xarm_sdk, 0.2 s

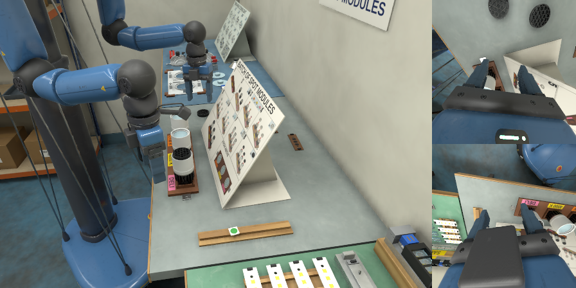R 439 -250 157, 0 0 -100, -74 67 0, 71. L 365 196 128, 3 -5 -100, 100 7 3, 64. Base. Camera 798 -732 605, -31 77 -56, 93 35 -4
right.set_servo_cartesian([439.3, -249.9, 157.5, 179.8, -0.1, -132.1])
right.set_gripper_position(638)
left.set_servo_cartesian([365.5, 195.8, 128.4, 178.5, 3.0, 93.8])
left.set_gripper_position(579)
base.move(0.0, 0.0, 0.0)

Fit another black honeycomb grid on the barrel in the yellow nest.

right.set_servo_cartesian([439.8, -250.0, 157.2, 179.8, -0.1, -132.1])
left.set_servo_cartesian([374.4, 244.0, 109.1, 178.4, 2.5, 100.8])
base.move(0.1, 0.0, 0.0)
